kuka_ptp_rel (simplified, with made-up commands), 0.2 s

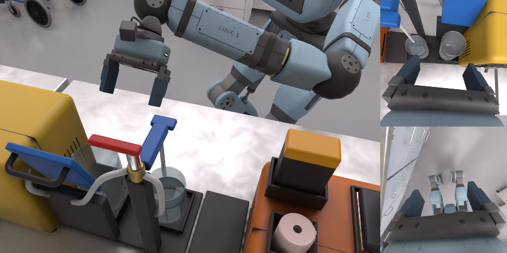R joints 96 22 -83 104 -83 97 -97, 510 -31 1134, 0 0 -100, 0 -100 0, 94. L joints 74 34 -56 78 27 -96 66, 804 379 1144, 54 45 -71, 64 -77 0, 94. Torso joints 296. Camera 913 823 1520, -32 -61 -73, -88 47 0

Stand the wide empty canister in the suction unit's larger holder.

END
